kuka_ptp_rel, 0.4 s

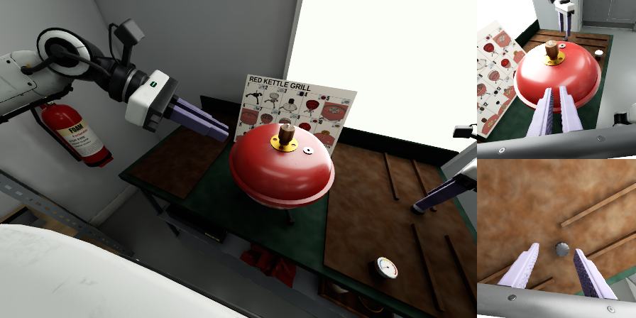R joints 99 52 -107 66 -79 81 -35, 557 -420 87, 3 3 -100, 74 -67 0, 65. L joints 86 82 -69 126 -56 54 -29, 410 161 286, 31 -76 -57, -93 -38 0, 13. Torso joints 371. Base. Camera 146 27 501, 66 23 -72, 33 -94 0

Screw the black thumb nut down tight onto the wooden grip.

R: PTP_REL {A1 -3.30, A2 -2.54, A3 0.65, A4 -6.46, A5 -0.51, A6 0.25, A7 -4.75}
L: PTP_REL {A1 -0.06, A2 -0.01, A3 -0.06, A4 -0.01, A5 -0.03, A6 -0.06, A7 -0.06}
